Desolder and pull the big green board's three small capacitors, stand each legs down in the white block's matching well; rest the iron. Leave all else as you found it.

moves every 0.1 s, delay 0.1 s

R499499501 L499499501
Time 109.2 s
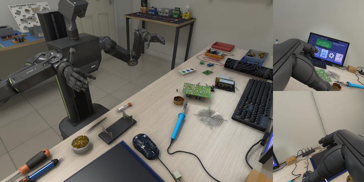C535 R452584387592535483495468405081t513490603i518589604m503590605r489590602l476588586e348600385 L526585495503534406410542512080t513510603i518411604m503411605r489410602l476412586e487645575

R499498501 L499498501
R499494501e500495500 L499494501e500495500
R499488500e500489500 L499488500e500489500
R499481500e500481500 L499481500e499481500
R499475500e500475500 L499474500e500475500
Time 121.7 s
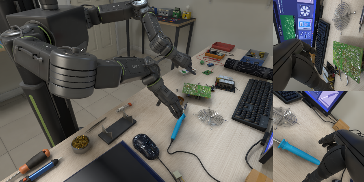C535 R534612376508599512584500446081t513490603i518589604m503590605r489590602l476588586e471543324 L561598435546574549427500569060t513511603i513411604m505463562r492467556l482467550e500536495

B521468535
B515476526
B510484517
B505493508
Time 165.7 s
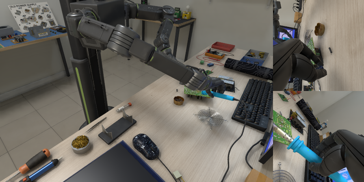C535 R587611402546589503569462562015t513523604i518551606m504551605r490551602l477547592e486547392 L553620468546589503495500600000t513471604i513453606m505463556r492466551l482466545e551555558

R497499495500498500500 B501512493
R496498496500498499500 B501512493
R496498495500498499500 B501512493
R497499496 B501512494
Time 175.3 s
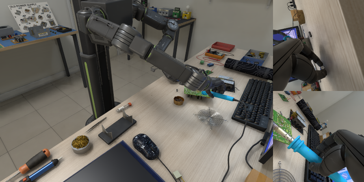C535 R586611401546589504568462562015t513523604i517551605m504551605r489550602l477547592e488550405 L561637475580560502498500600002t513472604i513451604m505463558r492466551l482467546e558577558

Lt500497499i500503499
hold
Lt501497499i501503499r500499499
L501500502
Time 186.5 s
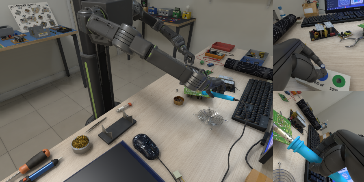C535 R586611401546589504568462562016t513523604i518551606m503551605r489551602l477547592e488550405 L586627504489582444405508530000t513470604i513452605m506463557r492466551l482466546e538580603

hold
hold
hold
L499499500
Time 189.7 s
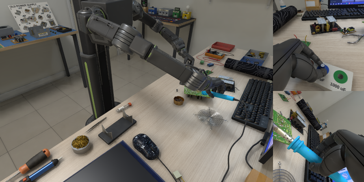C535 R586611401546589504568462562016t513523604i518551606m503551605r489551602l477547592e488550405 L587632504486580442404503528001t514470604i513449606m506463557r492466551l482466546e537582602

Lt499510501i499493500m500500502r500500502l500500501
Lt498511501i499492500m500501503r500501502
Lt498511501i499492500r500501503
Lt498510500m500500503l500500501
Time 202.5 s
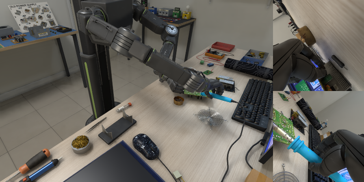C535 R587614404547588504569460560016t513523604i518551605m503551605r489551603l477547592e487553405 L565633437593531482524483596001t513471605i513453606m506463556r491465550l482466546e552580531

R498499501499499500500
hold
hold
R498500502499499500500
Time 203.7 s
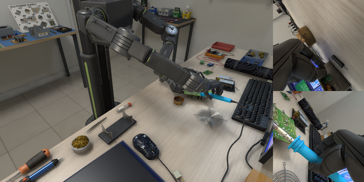C535 R586615404548588502568461562016t513523604i518551605m503551605r489551603l477547592e486553404 L565633437593531482524483596001t513471605i513453606m506463556r491465550l482466546e552580531

R500496501502500501500
hold
hold
hold
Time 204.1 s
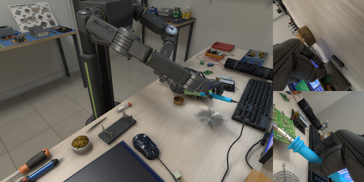C535 R586614404547588504569461561016t513523604i518551605m503551605r489551603l477547592e487552405 L565633437593531482524483596001t513471605i513453606m506463556r491465550l482466546e552580531

hold
R499499502
R499500502499500500500
hold
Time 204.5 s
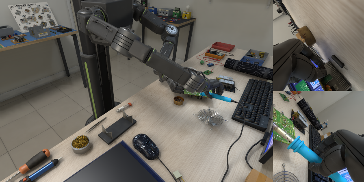C535 R586614404547588504569461561016t513523604i518551605m503551605r489551603l477547592e487553405 L565633437593531482524483596001t513471605i513453606m506463556r491465550l482466546e552580531

R498500502498500499500
R498500502
hold
hold
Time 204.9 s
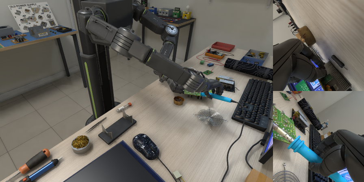C535 R586615404547588503569461562016t513523604i518551605m503551605r489551603l477547592e486553404 L565633437593531482524483596001t513471605i513453606m506463556r491465550l482466546e552580531

R499499502500500500500
hold
hold
hold
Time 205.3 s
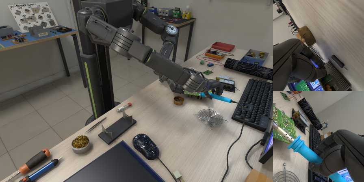C535 R586615404547588503569461562016t513523604i518551605m503551605r489551603l477547592e486553404 L565633437593531482524483596001t513471605i513453606m506463556r491465550l482466546e552580531

Rr501497499
hold
hold
hold
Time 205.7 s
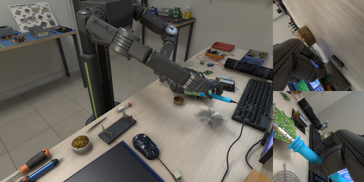C535 R586615404547588503569461562016t513523604i518551605m503551605r489550603l477547592e486553404 L565633437593531482524483596001t513471605i513453606m506463556r491465550l482466546e552580531

hold
hold
hold
hold
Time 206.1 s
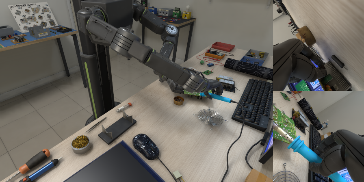C535 R586615404547588503569461562016t513523604i518551605m503551605r489550603l477547592e486553404 L565633437593531482524483596001t513471605i513453606m506463556r491465550l482466546e552580531

hold
hold
hold
hold
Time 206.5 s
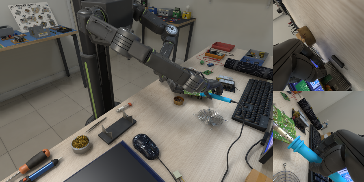C535 R586615404547588503569461562016t513523604i518551605m503551605r489550603l477547592e486553404 L565633437593531482524483596001t513471605i513453606m506463556r491465550l482466546e552580531

hold
hold
hold
hold
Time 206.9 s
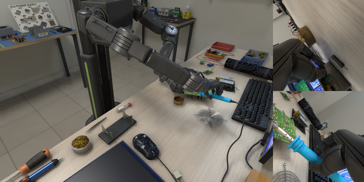C535 R586615404547588503569461562016t513523604i518551605m503551605r489550603l477547592e486553404 L565633437593531482524483596001t513471605i513453606m506463556r491465550l482466546e552580531

hold
hold
hold
hold
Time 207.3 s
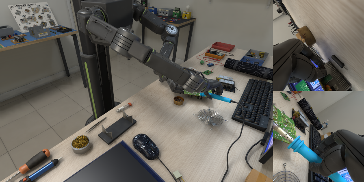C535 R586615404547588503569461562016t513523604i518551605m503551605r489550603l477547592e486553404 L565633437593531482524483596001t513471605i513453606m506463556r491465550l482466546e552580531

L499500501501501500500
L499501501
hold
L500501501501500500500
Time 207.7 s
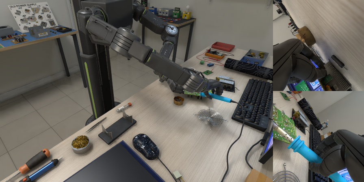C535 R586615404547588503569461562016t513523604i518551605m503551605r489550603l477547592e486553404 L565633437593531482525483595001t513471605i513453606m506463556r491465550l482466546e552579531

hold
hold
L499499501
hold
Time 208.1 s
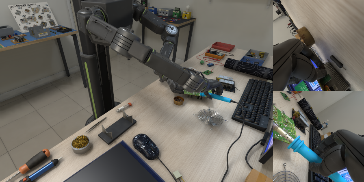C535 R586615404547588503569461562016t513523604i518551605m503551605r489550603l477547592e486553404 L565633437593532482525482595001t513471605i513453606m506463556r491465550l482466546e552579530

hold
L499500501501501501500
L499501502502501502500
L499501502503501502500
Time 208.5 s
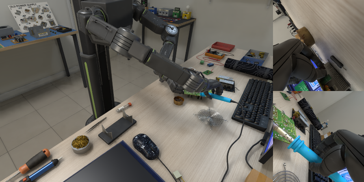C535 R586615404547588503569461562016t513523604i518551605m503551605r489550603l477547592e486553404 L565633437593532482525482595001t513471605i513453606m506463556r491465550l482466546e552579530

L499501502503501502500
hold
hold
hold
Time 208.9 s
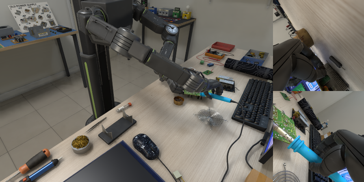C535 R586615404547588503569461562016t513523604i518551605m503551605r489550603l477547592e486553404 L565634438592534482527479594001t512471605i513453606m506463556r491465550l482466546e552578530

hold
R499496501 L498499502
R500494500 L495499502
R500491500 L490499503
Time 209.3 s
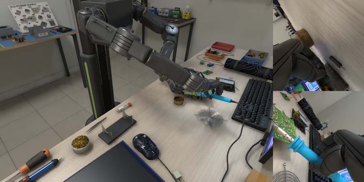C535 R586615404547588503569461562016t513523604i518551605m503551605r489550603l477547592e486553404 L565634438592535482527479594001t512471605i513453606m506463556r491465550l482466546e552578530

R500488500 L486498504
R501488502 L485493504
R501489504 L486486504
R503493509 L488479504500499501500e505489499
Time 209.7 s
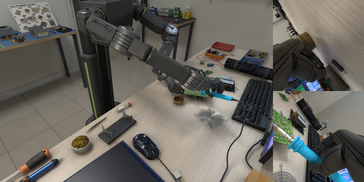C535 R587612403547588503569461562016t513523604i518551605m503551605r489550603l477547592e486550404 L561633438592535482527479594001t512471605i513453606m506463556r491465550l482466546e552579531

R504495513 L490475505500499502500
R504497514 L493477508500498506500
R503499512500501500500 L495482512501497510500
L499489517501495515500
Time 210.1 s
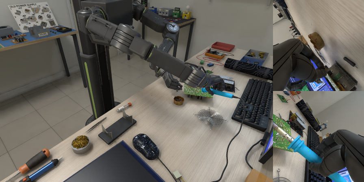C535 R588610406547588503569461562016t513523604i518551605m503551605r489550603l477547592e487549404 L558627440591537482527479594001t512471605i513453606m506463556r491465550l482466546e554576531

R500499505 L501495520501494520500
L503499522500494522500
L504501523500493524500
L504502524500493524500
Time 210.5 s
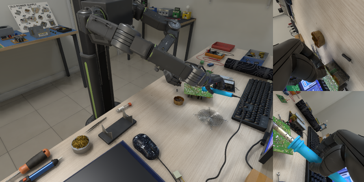C535 R588611408547588502569461561016t513523604i518551605m503551605r489550603l477547592e487549405 L558625445583554488525484595000t512471605i513453606m506463556r491465550l482466546e557573537

L505502524500493525500e509491527
L505502524500494525500
Ri499492498m501497499r501496498 L505502524500493525500
L505503525500493525500t502494499i501506498
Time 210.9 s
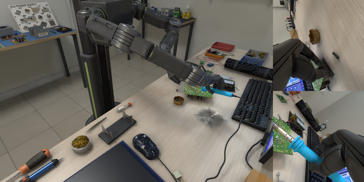C535 R589610408547588502569461561016t513523604i518551605m503551605r489550603l477547592e487549404 L559627453567574493521490597000t512471605i513453606m506463556r491465550l482466546e560571546

L505503525500493525500
Rr500498499 L506503524500493525500
L506503524501494525500
L506504524501493525500
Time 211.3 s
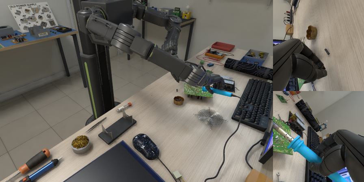C535 R589610408547588502569461561016t513523604i517551606m504551605r490549602l477547592e487549404 L560628461544590497516495599001t512472605i513453606m506463556r491465550l482466546e561568555

L506504524500493524500
L506504524500493524500
L506505524500493524500
L506505523500494524500
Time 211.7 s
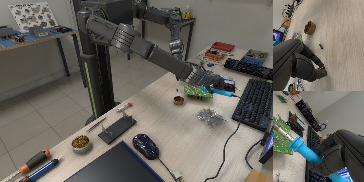C535 R589610408547588502569461561016t513523604i517551606m504551605r489550602l477547592e487549404 L561631469516599500509498600001t512472605i513453606m506463556r491465550l482466546e562565564

L505506521500495523500e499497514
L504507516500496521500e499500508
L503508512500497519500
Rt498515495r500499500 L502509507501498517500
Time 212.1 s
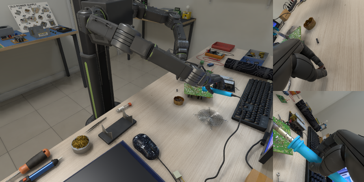C535 R589610408547588502569461561016t513523604i517551606m504551605r489550602l477547592e487549404 L562632475494600501504500600001t512472605i513453606m506463556r491465550l482466546e561565568

L502509503501499515500
L501508501500499512500
L500507501500500509500t502495499i501504499
Rt498514496i500491497r501497499 Lt500498500i500501500
